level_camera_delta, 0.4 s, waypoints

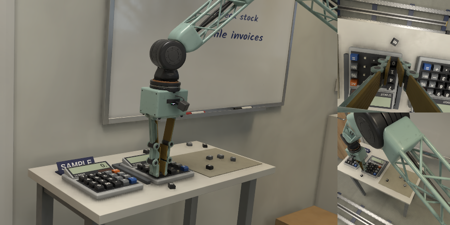R 1 399 1217, 0 100 0, -74 0 -68, 20. Base. Camera 1248, 1 19 98, 100 -8 0

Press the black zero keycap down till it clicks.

R500497500500500500514 B500500500
